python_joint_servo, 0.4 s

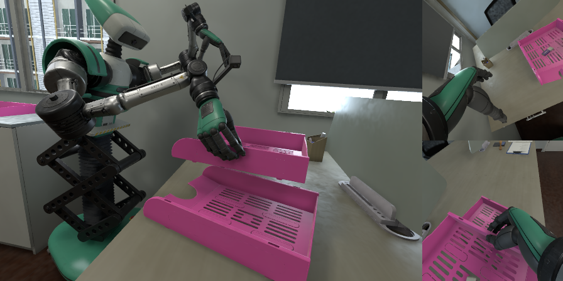R joints 62 47 -33 93 24 -96 125, 665 -389 155, 61 15 -78, -4 -97 -22, 3, tips 16 35 124, 21 53 125, 4 54 125, -13 53 122, -27 51 110. L joints 126 27 -71 96 78 -103 66, 512 31 394, 0 0 -100, -100 0 0, 96, tips 15 12 123, 21 -106 124, 4 -106 125, -13 -107 122, -28 -104 102. Torso joints 165. Camera 671 -852 287, -15 96 -24, 98 17 7
right.servo_j([1.088, 0.824, -0.578, 1.616, 0.411, -1.671, 2.178])
right.gripper.move(0.003)
right.move_thumb(0.016, 0.035, 0.124)
right.move_index(0.021, 0.053, 0.125)
right.move_middle(0.004, 0.054, 0.125)
right.move_ring(-0.013, 0.053, 0.122)
right.move_little(-0.027, 0.051, 0.110)
left.servo_j([2.195, 0.465, -1.240, 1.678, 1.367, -1.805, 1.151])
left.gripper.move(0.096)
left.move_thumb(0.015, 0.012, 0.123)
left.move_index(0.021, -0.106, 0.124)
left.move_middle(0.004, -0.106, 0.125)
left.move_ring(-0.013, -0.107, 0.122)
left.move_little(-0.028, -0.104, 0.102)
torso.move(0.165)

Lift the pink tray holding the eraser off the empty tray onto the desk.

right.servo_j([1.157, 0.642, -0.674, 1.606, 0.341, -1.728, 2.210])
right.gripper.move(0.000)
right.move_thumb(0.021, 0.074, 0.102)
right.move_index(0.019, 0.033, 0.114)
right.move_middle(0.005, 0.045, 0.121)
right.move_ring(-0.012, 0.047, 0.119)
right.move_little(-0.027, 0.050, 0.109)
left.servo_j([2.298, 0.440, -1.278, 1.580, 1.436, -1.800, 1.105])
